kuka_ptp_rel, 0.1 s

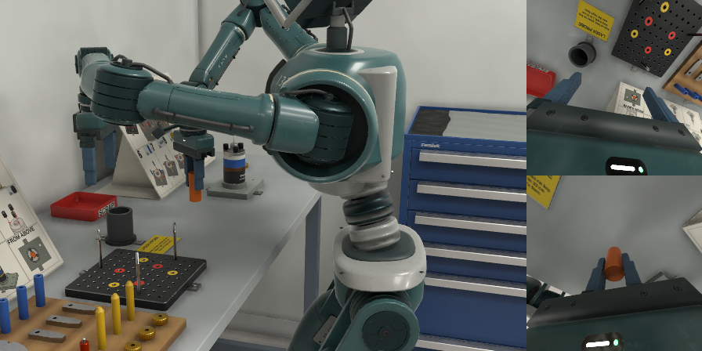R joints -43 136 24 127 -77 50 16, 352 -250 83, -1 -1 -100, 68 -73 0, 28. L joints 102 15 -94 83 -79 91 -113, 483 21 187, 0 0 -100, 0 100 0, 110. Torso joints 403. Base. Camera 28 1324 570, 10 -95 -28, -99 -10 1

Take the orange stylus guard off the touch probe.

R: PTP_REL {A1 -1.60, A2 0.31, A3 0.04, A4 -0.41, A5 -1.33, A6 -0.80, A7 1.98}
R: GRIP(0.2)
L: PTP_REL {A1 0.03, A2 0.08, A3 0.03, A4 0.04, A5 0.03, A6 0.02, A7 -0.03}
